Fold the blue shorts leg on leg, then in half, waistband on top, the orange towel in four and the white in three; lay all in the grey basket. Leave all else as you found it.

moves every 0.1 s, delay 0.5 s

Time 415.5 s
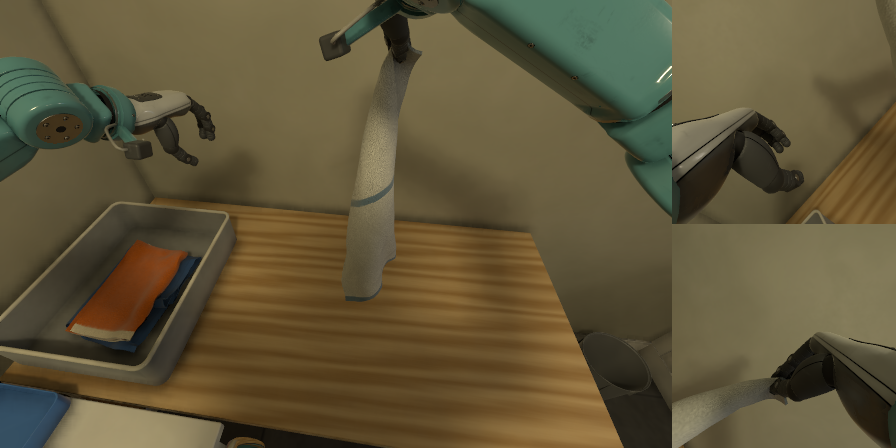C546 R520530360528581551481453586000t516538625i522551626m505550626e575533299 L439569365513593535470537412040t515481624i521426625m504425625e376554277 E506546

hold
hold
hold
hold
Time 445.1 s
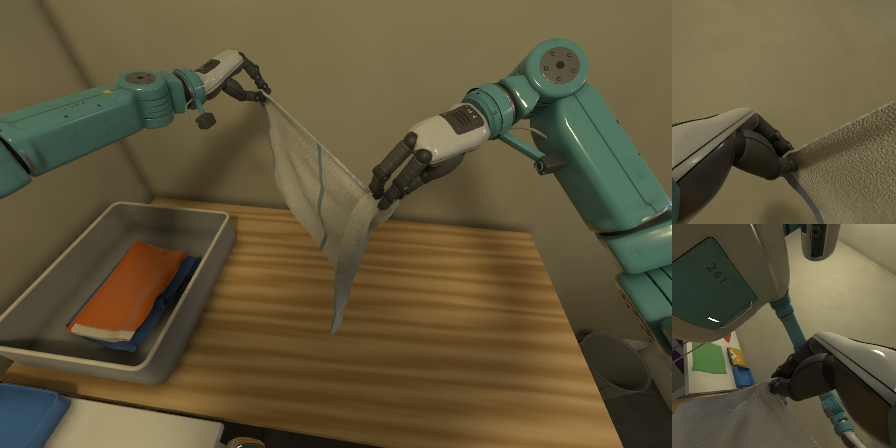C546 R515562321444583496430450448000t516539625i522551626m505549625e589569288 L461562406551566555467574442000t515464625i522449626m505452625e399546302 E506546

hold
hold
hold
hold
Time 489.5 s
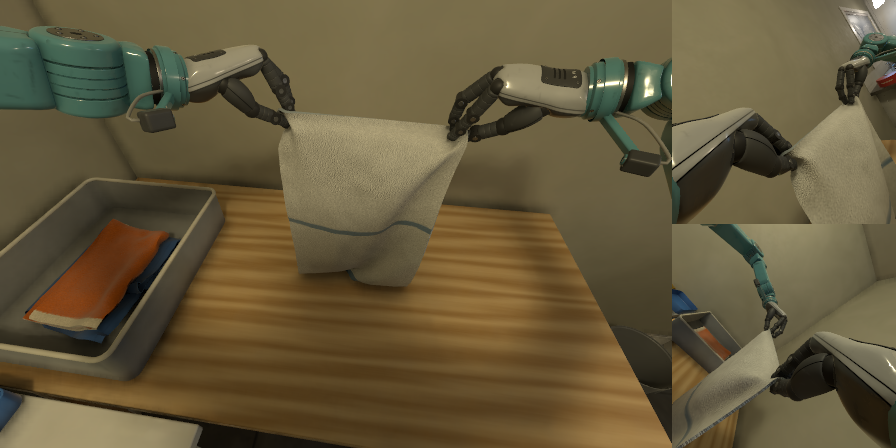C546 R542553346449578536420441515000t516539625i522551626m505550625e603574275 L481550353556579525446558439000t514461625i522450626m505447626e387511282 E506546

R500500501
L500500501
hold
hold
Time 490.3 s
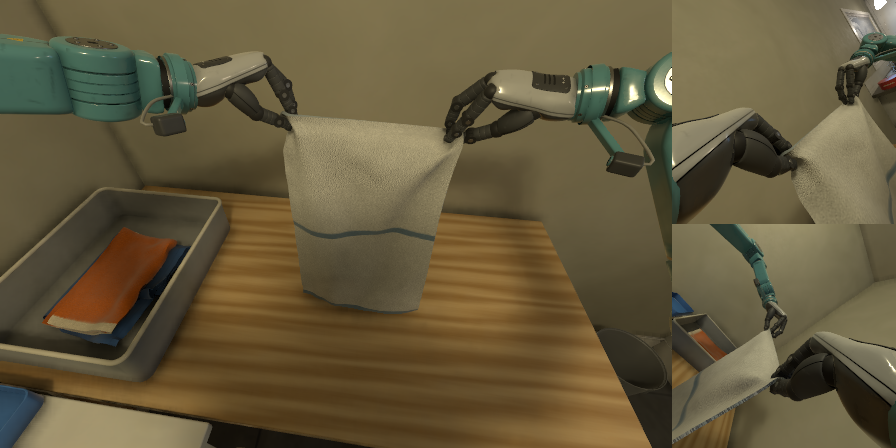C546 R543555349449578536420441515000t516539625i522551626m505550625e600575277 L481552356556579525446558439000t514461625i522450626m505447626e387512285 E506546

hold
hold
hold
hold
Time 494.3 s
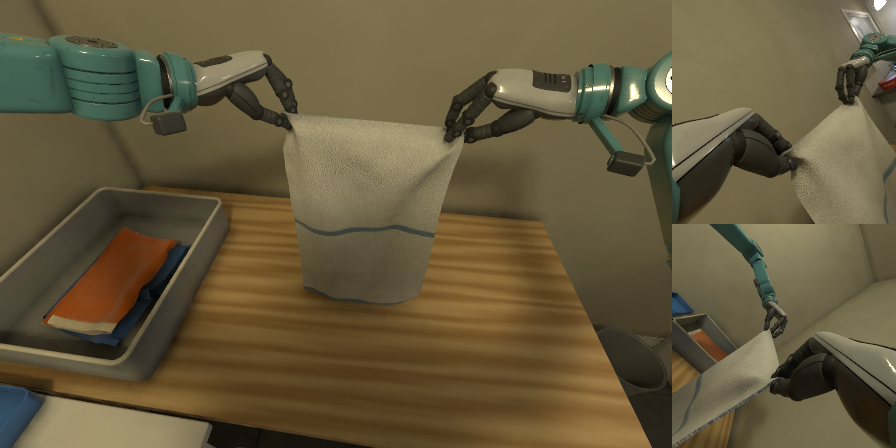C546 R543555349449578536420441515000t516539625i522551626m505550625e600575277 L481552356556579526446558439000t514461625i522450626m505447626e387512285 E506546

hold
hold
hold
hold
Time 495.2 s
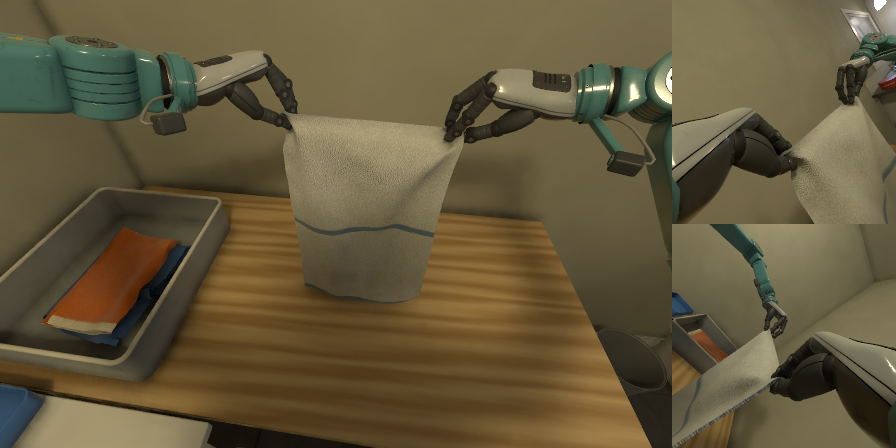C546 R543555349449578536420441515000t516539625i522551626m505550625e600575277 L481552356556579526446558439000t514461625i522450626m505447626e387512285 E506546

B452485498
B446483497
B441482497
B438481497
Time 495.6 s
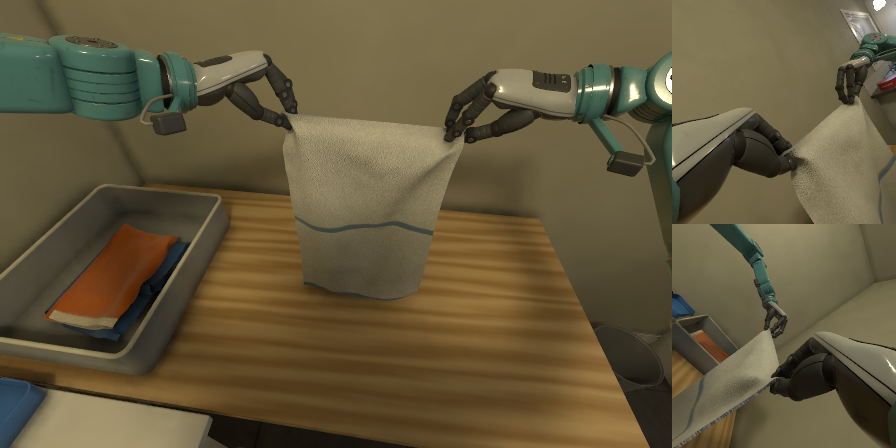C546 R543555349449578536420441515000t516539625i522551626m505550625e600575276 L481552356556579525446558438000t514461625i522450626m505447626e387512284 E506546

B437481497
B437481496
B438481497
B441482497
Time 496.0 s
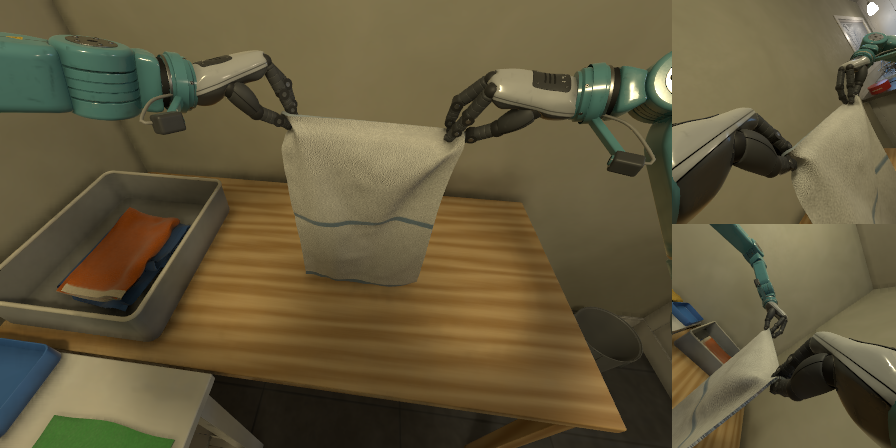C546 R543555349449578536420441515000t516539625i522551626m505550625e600575276 L481552356556579525446557438000t514461625i522450626m505447626e388512284 E506546

B446483497
B453485497
B460487498
B468490499
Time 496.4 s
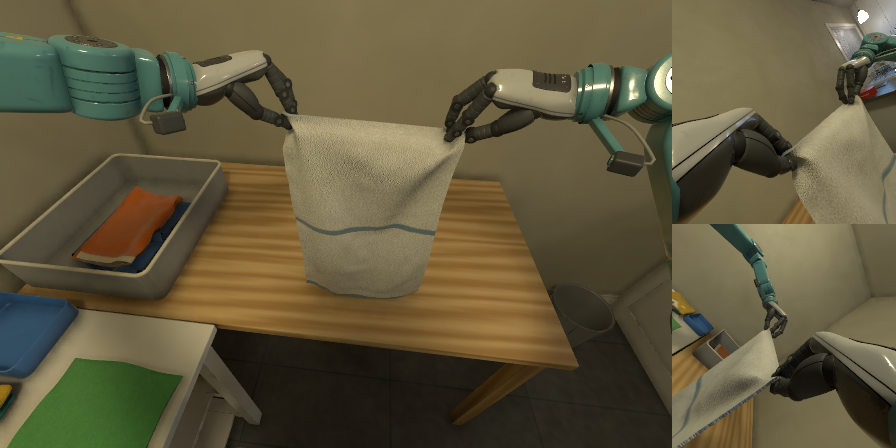C546 R543555349449578536420441515000t516539625i522551626m505550625e600575277 L481552356556579525446558438000t514461625i522450626m505447626e387512285 E506546

B477493499
B487496499
hold
hold
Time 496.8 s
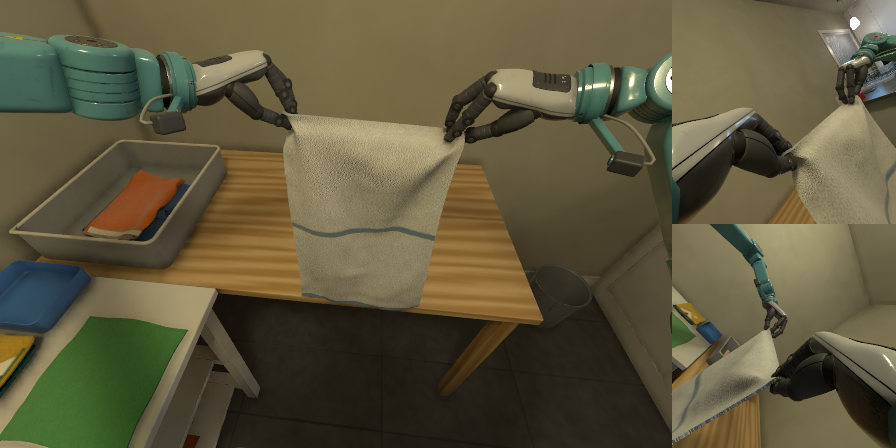C546 R543555349449578537421441515000t516539625i522551626m505550625e600575277 L481552356556579525446558439000t514461625i522450626m505447626e387512285 E506546

hold
hold
hold
hold
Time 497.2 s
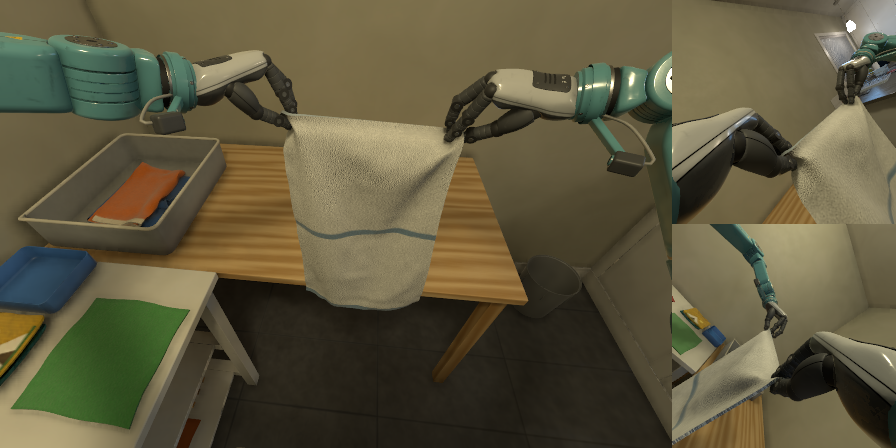C546 R543555349449578537421441515000t516539625i522551626m505550625e600575278 L481552356556579526446558439000t514461625i522450626m505447626e387512286 E506546

hold
hold
hold
hold
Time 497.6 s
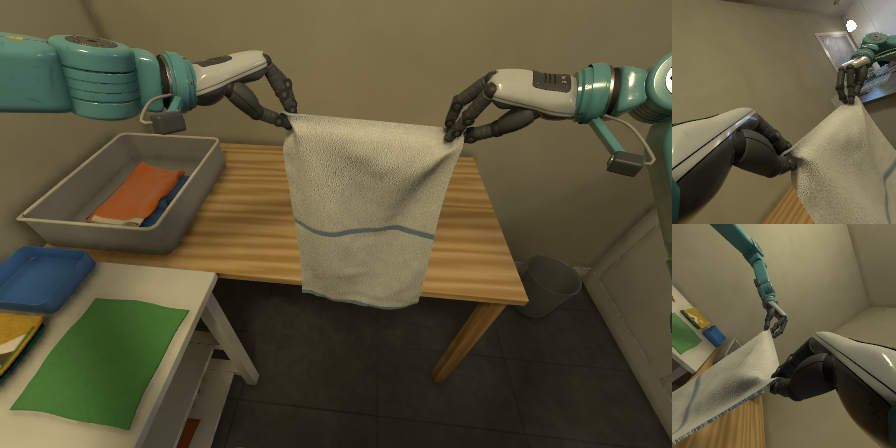C546 R543555349449578536420441515000t516539625i522551626m505550625e600575277 L481552356556579525446558438000t514461625i522450626m505447626e387512285 E506546

R500500500 L500500500
hold
hold
hold
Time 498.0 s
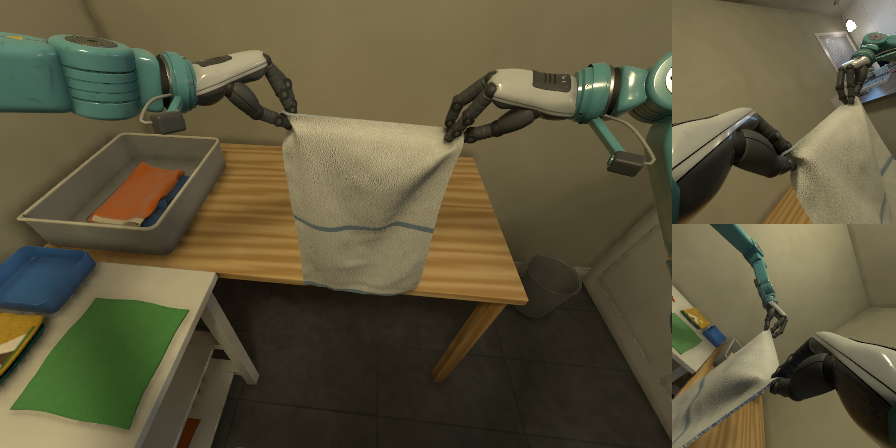C546 R543555349449578536420441515000t516539625i522551626m505550625e600575277 L481552356556579525446558438000t514461625i522450626m505447626e387512285 E506546

hold
hold
hold
hold
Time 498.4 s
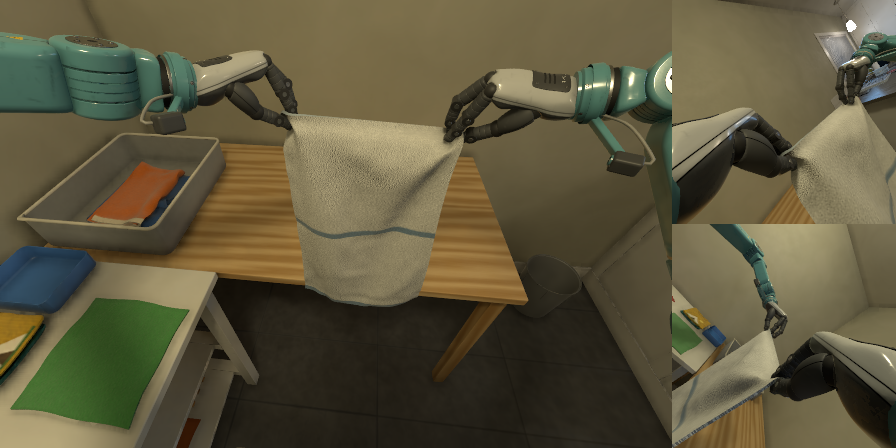C546 R543555349449578536420441515000t516539625i522551626m505550625e600575277 L481552356556579525446558438000t514461625i522450626m505447626e387512285 E506546

hold
hold
hold
hold
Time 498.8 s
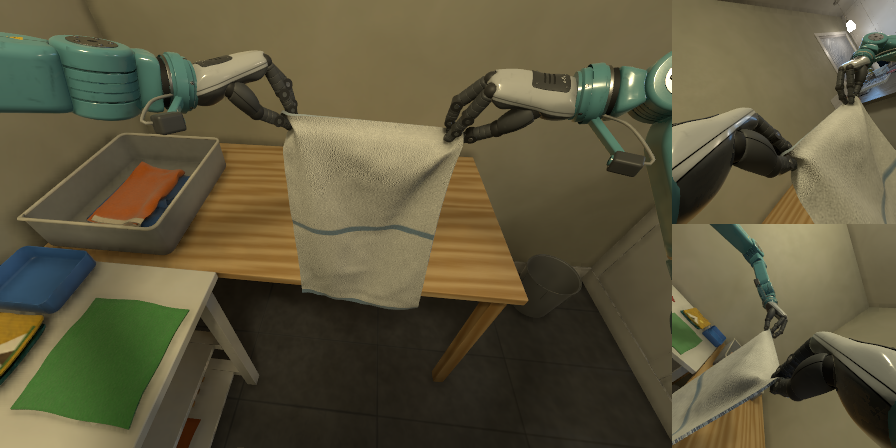C546 R543555349449578536420441515000t516539625i522551626m505550625e600575277 L481552356556579525446558438000t514461625i522450626m505447626e387512285 E506546

hold
hold
hold
hold
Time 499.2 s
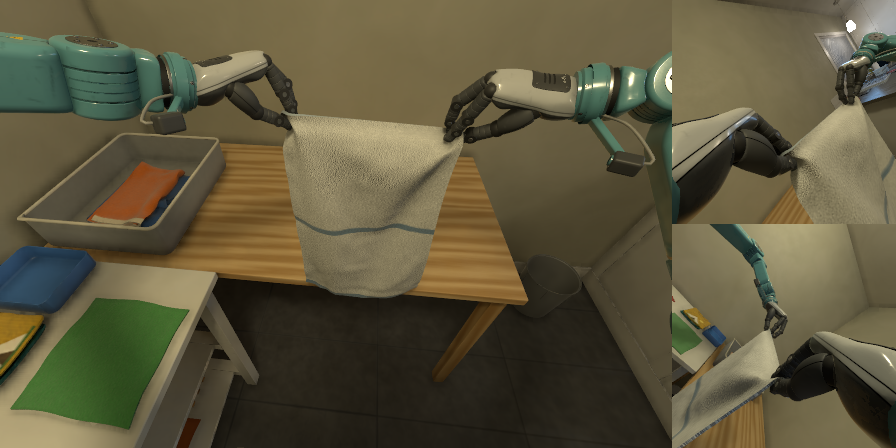C546 R543555349449578536420441515000t516539625i522551626m505550625e600575277 L481552356556579525446558438000t514461625i522450626m505447626e387512285 E506546

hold
hold
hold
hold
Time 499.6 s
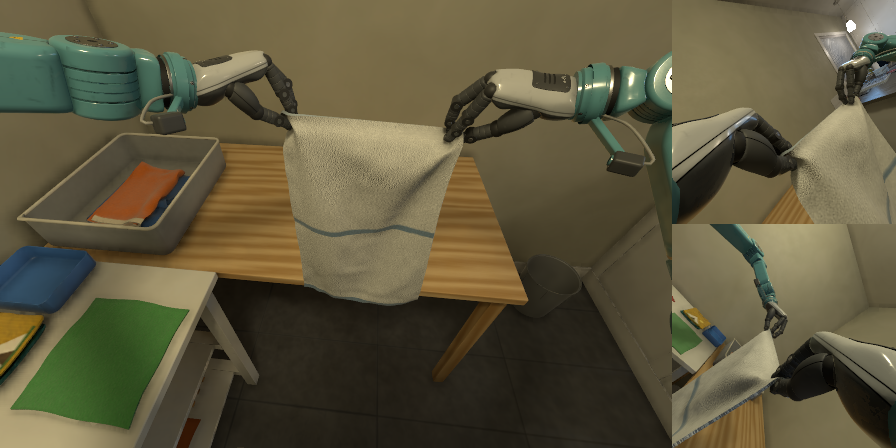C546 R543555349449578536420441515000t516539625i522551626m505550625e600575277 L481552356556579525446558438000t514461625i522450626m505447626e387512285 E506546

hold
hold
hold
hold
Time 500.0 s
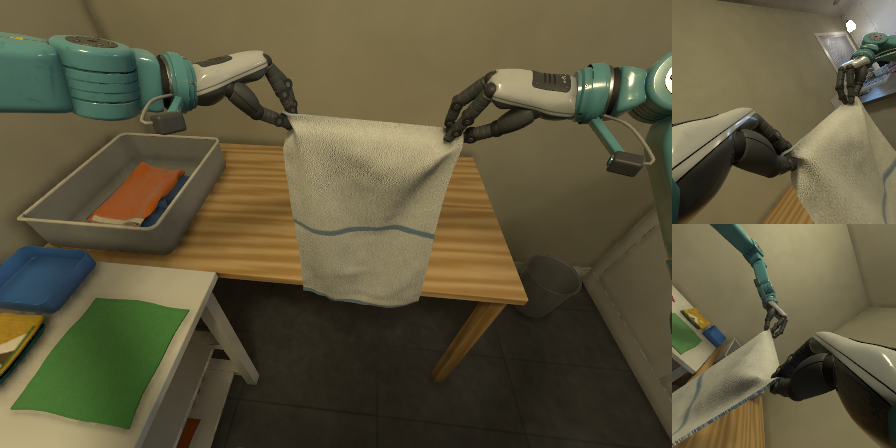C546 R543555349449578536420441515000t516539625i522551626m505550625e600575277 L481552356556579525446558438000t514461625i522450626m505447626e387512285 E506546

hold
hold
hold
hold
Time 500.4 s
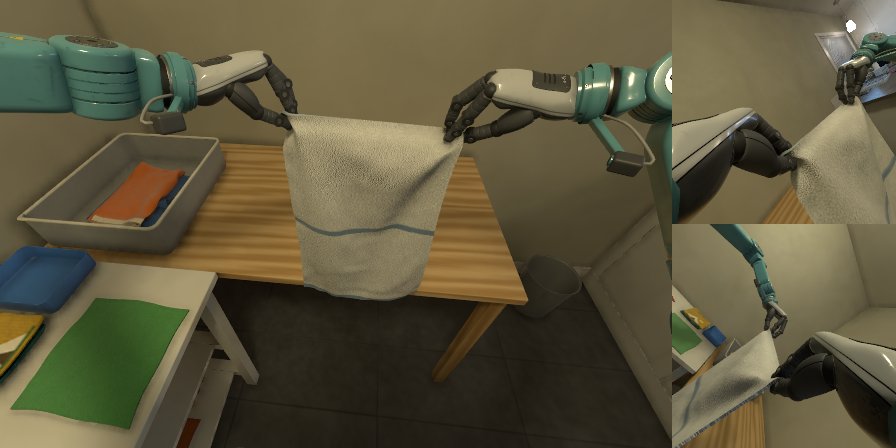C546 R543555349449578536420441515000t516539625i522551626m505550625e600575277 L481552356556579525446558438000t514461625i522450626m505447626e387512285 E506546

hold
hold
hold
hold
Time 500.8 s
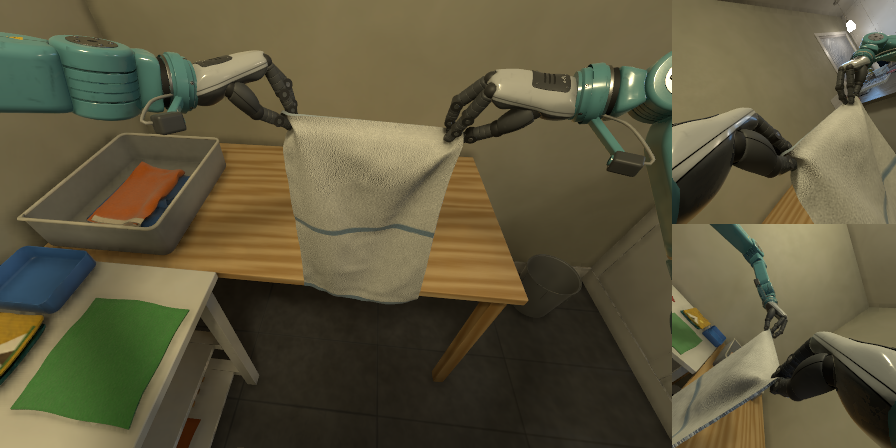C546 R543555349449578536420441515000t516539625i522551626m505550625e600575277 L481552356556579525446558438000t514461625i522450626m505447626e387512285 E506546

hold
hold
hold
hold
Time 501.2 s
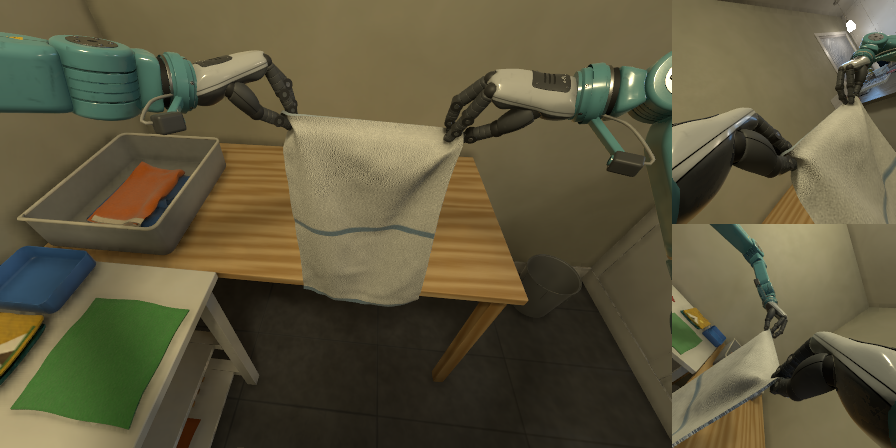C546 R543555349449578536420441515000t516539625i522551626m505550625e600575277 L481552356556579525446558438000t514461625i522450626m505447626e387512285 E506546

hold
hold
hold
hold
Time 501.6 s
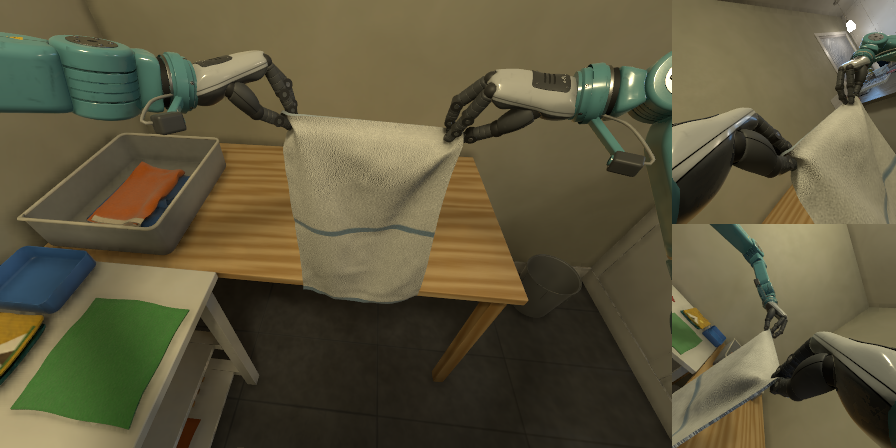C546 R543555349449578536420441515000t516539625i522551626m505550625e600575277 L481552356556579525446558438000t514461625i522450626m505447626e387512285 E506546

hold
hold
hold
hold
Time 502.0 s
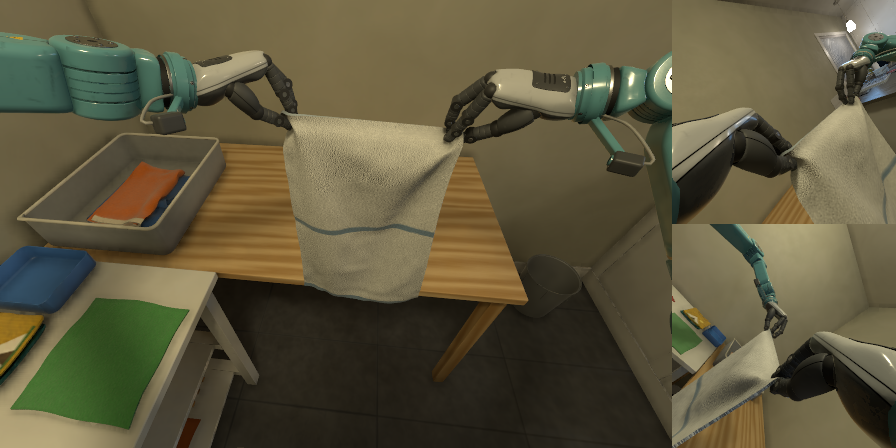C546 R543555349449578536420441515000t516539625i522551626m505550625e600575277 L481552356556579525446558438000t514461625i522450626m505447626e387512285 E506546

hold
hold
hold
R500502500 L500502500
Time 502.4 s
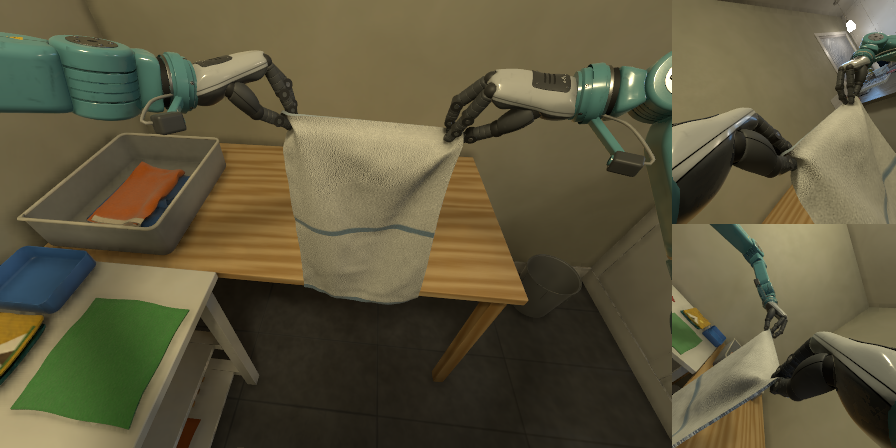C546 R543555349449578536420441515000t516539625i522551626m505550625e600575277 L481552356556579525446558438000t514461625i522450626m505447626e387512285 E506546

R500507500e499508501 L500507500e500507501
R500513501e499515502 L499513501e499513501
R501519501e500521503 L499519501e499518501
R501522501e500524502 L500522501e498522502
R501527500e500527501 L500527500e497527504
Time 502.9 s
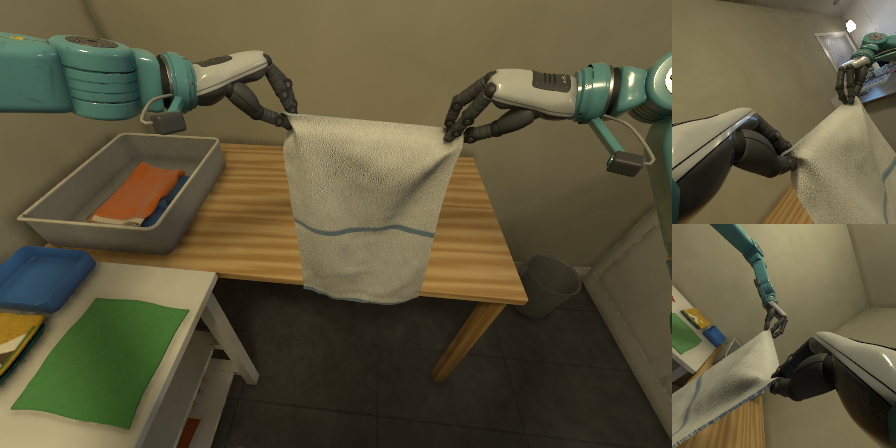C546 R543555349449578536420441515000t516539625i522551626m505550625e600575277 L481552356556579525446558438000t514461625i522450626m505447626e387512285 E506546

R500526500e501526501 L500526500e497526503
R500523500e501525502 L499523500e498523502
R501521500e501523503 L499520500e498521502
R501520500e502522503 L500519500499500500500e498521502
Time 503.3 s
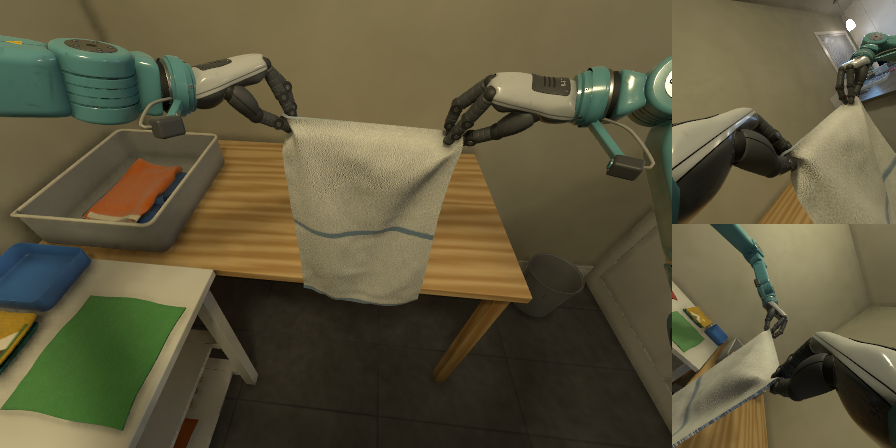C546 R542556348449578536420441515000t516539625i522551626m505550625e600575276 L481553355556579525446557438000t514461625i522450626m505447626e387511284 E506546

R500521500499500500500e502522503 L500520500e498523503
R500521500e502523503 L500522501e497524503
R501522500e502524503 L500522501e497524503
R501522500e502524503 L500522500e497523502
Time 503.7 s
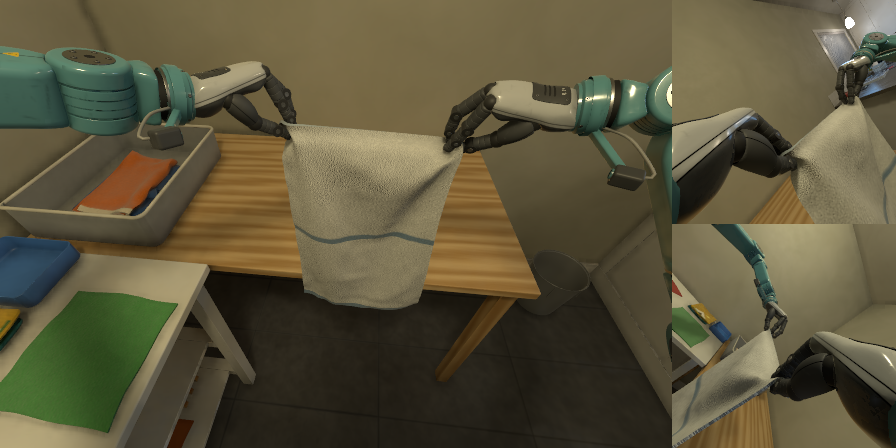C546 R542557345449578536420441515000t516539625i522551626m505550625e600577274 L481554352556579525446558438000t514461625i522450626m505447626e386512283 E506546

R500520500e502523503 L500520499e497521502
R500520500e503522503 L499520500e497522502
R500520500e503523503 L499520500e497522502
R500521500e503524503 L500521500e497524503
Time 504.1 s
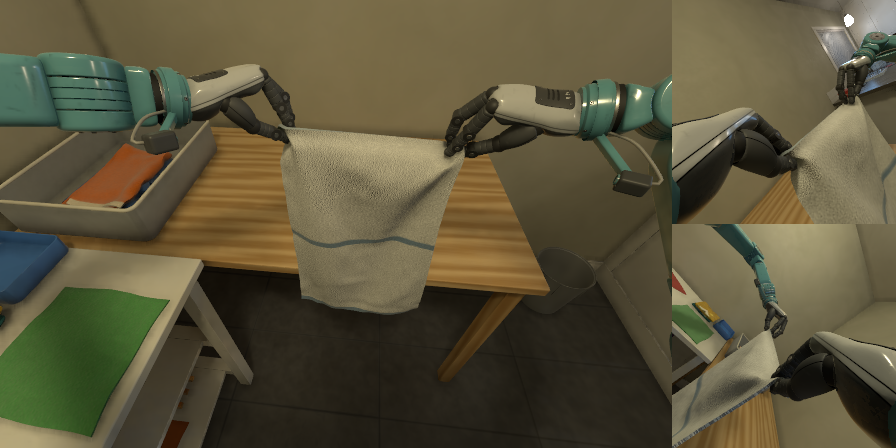C546 R542557343449578536421441516000t516539625i522551626m505550625e600578272 L481554350555579525446557438000t514461625i522450626m505447626e384513281 E506546

R501521500e503523503 L500521500e497524503
R501520500e503522503 L500520499e496523502
R500518500e503522503 L500518499e496523502
R500518499e504522503 L499518500e496524502
